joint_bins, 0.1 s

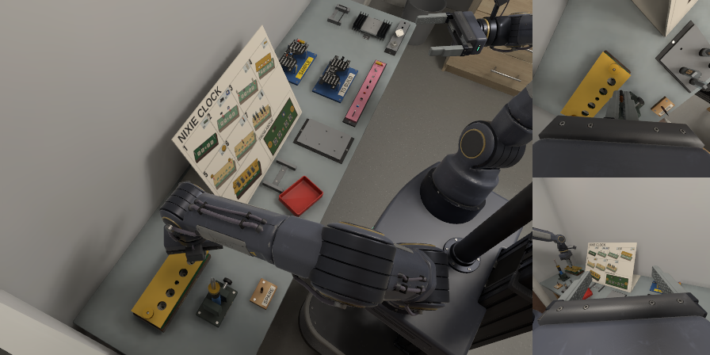R joints 41 -11 -20 125 68 89 52, 326 -315 1110, 76 65 -7, 64 -76 -5, 110. L joints 32 24 15 90 -28 64 -52, 454 405 906, -1 -1 -100, -71 -70 1, 7. Torso joints 454. Camera 183 595 1759, 27 -44 -86, -80 -60 5

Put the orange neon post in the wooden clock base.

128 128 128 128 128 128 128 255 132 134 126 119 129 129 120 0 128
